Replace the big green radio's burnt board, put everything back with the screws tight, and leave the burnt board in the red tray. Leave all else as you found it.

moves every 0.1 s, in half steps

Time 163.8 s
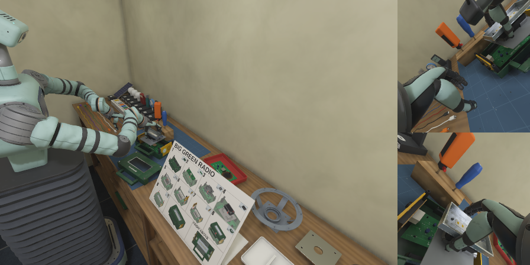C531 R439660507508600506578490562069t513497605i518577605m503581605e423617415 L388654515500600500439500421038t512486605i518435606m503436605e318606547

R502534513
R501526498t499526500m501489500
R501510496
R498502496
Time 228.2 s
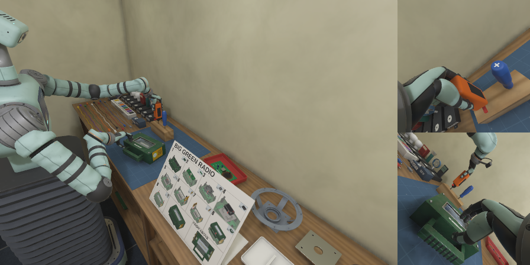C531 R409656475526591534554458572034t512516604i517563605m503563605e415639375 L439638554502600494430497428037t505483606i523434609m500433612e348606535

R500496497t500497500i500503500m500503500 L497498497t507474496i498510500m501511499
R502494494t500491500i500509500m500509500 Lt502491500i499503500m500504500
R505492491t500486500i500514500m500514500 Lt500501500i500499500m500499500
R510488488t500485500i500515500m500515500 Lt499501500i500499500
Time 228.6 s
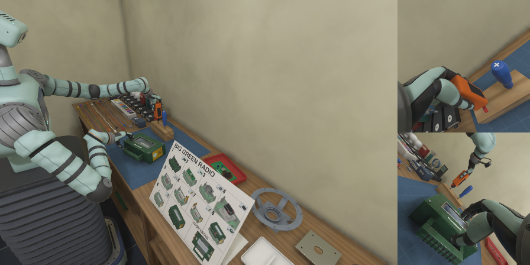C531 R409655474526591534554458572050t512509604i517571605m503571605e416638374 L438638554502600494430497428040t506484607i523432609m500432612e348606535

R513484485m500510500 L498496499t499501500i500499500m500499499
R515482479e520482480 L498492499t499501500i500499500m500498499
R518480476 L498488499t501507500i498497499m501498497
R521478476 L498480499t505516498i496496495m503494495
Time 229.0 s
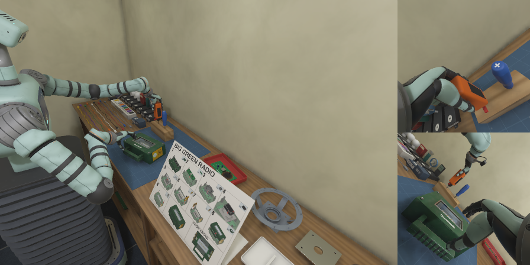C531 R413652470526591534554457572070t512499604i518581605m503581605e419635370 L439637554502600494430497428047t504489606i522429609m500430611e348606535

R519480474 L498474499t508522496i495489493m503489494
R519480474 L497470497t508519496i496483494m502484495
R519478474500500500500 L497466497t504510498i498487499m501488498
R521478476 L498452499i500495502e508474507
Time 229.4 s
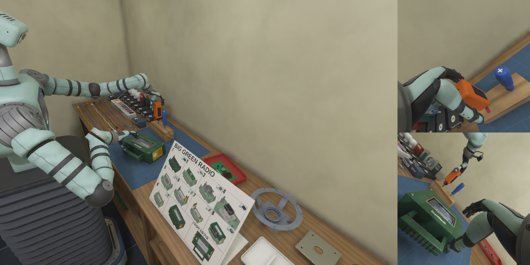C531 R418648464526591534554458573070t512498604i518581605m503581605e422631364 L438632554502600494430497428081t513510603i517414603m503415605e348603536

R520480477 L497438497i500500502m500499500e509468508
R518480479 L487434491e501472511
R517480477500500500500 L476434485e494478513
R514484480 L469448481
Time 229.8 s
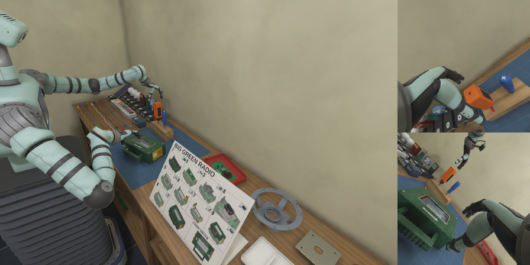C531 R422644459525591534554458573070t512498604i518581605m503581605e425627359 L436618552502600494430497428081t513511603i517414605m503414605e348598539

R509486487 L467464480
R505490491 L476480485
L487490491
R501498498
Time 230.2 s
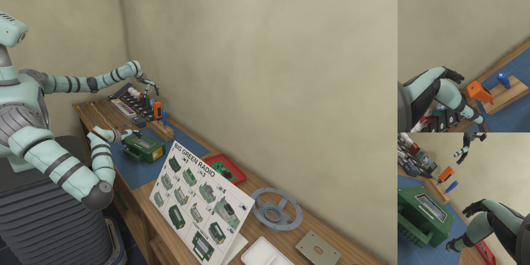C531 R424642457525591534554458573070t512498604i518581605m503581605e426624356 L431613549502600495430497428081t513511603i517414605m503414605e345597540

hold
hold
L497496497t500498500
Lt500497501
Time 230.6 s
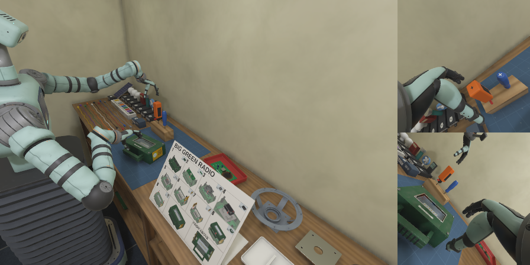C531 R424643457525591534554458573070t512498604i518581605m503581605e426624356 L431613549502600494430497428081t513510603i517414605m503414605e345597540

Lt500497501
L497498500
R497498500
hold
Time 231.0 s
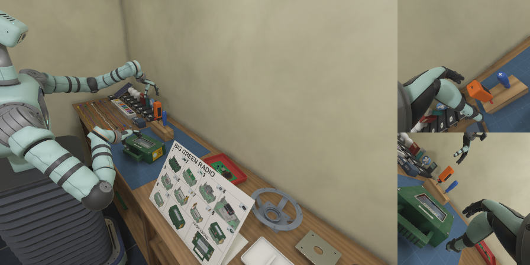C531 R424643457525591534554458573070t512498604i518581605m503581605e426625356 L431614549502600494430497428081t513507604i517414605m503414605e345597541

L497496500
hold
hold
hold
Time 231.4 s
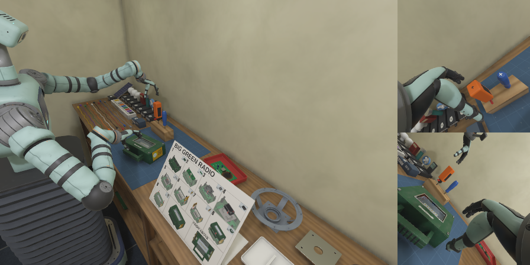C531 R424643458525591534554458573070t512498604i518581605m503581605e426625356 L431613549502600494430497428080t513507604i517414605m503414605e345597541

hold
hold
hold
hold
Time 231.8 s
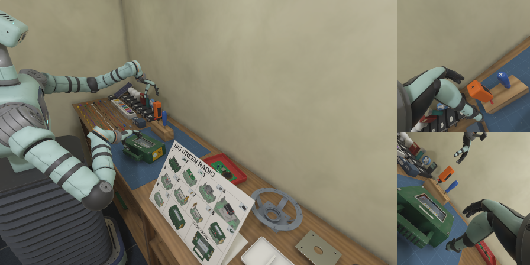C531 R424643458525591534554458573070t512498604i518581605m503581605e426625356 L431613549502600494430497428080t513507604i517414605m503414605e345597541

hold
hold
hold
hold
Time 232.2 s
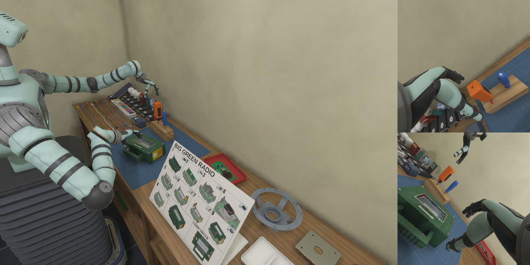C531 R424643458525591534554458573070t512498604i518581605m503581605e426625356 L431613549502600494430497428080t513507604i517414605m503414605e345597541

done
